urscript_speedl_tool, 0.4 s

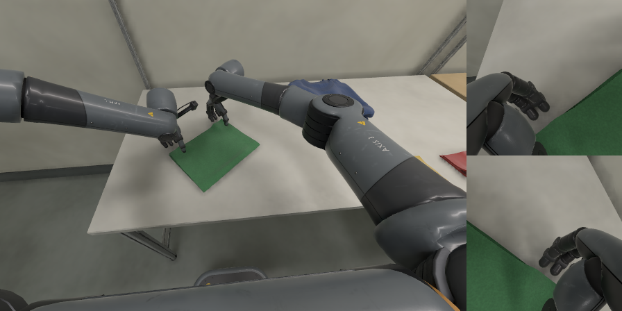R -58 497 579, 18 97 -17, -69 25 68, 64, tips 17 6 123, 27 87 124, 6 87 124, -16 87 121. L -210 498 439, 18 97 -18, 66 -26 -71, 64, tips 17 -6 124, 27 -87 124, 6 -87 125, -16 -87 121. Base. Head -5 52. Camera 1364, 0 79 61, 100 0 0

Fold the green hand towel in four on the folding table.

speedl(in_tool([-0.002, -0.016, -0.056, -0.21, 0.02, 0.12]), a=5) # right
rq_move(83) # right
set_thumb([0.000, 0.000, 0.000]) # right
set_index([0.000, 0.000, 0.000]) # right
set_middle([0.000, 0.000, 0.000]) # right
set_ring([0.000, 0.000, 0.000]) # right
speedl(in_tool([0.002, 0.020, -0.053, 0.17, -0.01, 0.14]), a=5) # left
rq_move(84) # left
set_thumb([0.000, 0.000, 0.000]) # left
set_index([0.000, 0.000, 0.000]) # left
set_middle([0.000, 0.000, 0.000]) # left
set_ring([0.000, 0.000, 0.000]) # left
set_base([0.000, 0.000, 0.000])
set_head([0.00, 0.00])
